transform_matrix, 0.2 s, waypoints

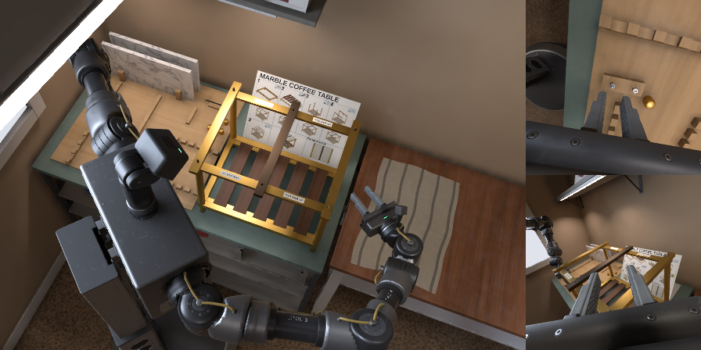R 625 -150 526, 1 99 -14, 100 -1 -1, 40. L 129 492 99, 0 0 -100, 77 64 0, 22. Base. Camera -25 -571 1849, 28 40 -87, 87 -49 5
right matrix: 0.007 1.000 0.009 0.625 0.137 -0.010 0.991 -0.150 0.991 -0.006 -0.137 0.526; gripper: 0.040
left matrix: -0.635 0.772 -0.001 0.129 0.772 0.635 0.003 0.492 0.003 0.001 -1.000 0.099; gripper: 0.022
base: 0.000 0.000 0.000

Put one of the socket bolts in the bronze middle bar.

right matrix: 0.008 1.000 0.009 0.626 0.137 -0.010 0.991 -0.150 0.991 -0.007 -0.137 0.526
left matrix: -0.638 0.770 0.000 0.128 0.770 0.638 0.001 0.492 0.001 0.000 -1.000 0.093
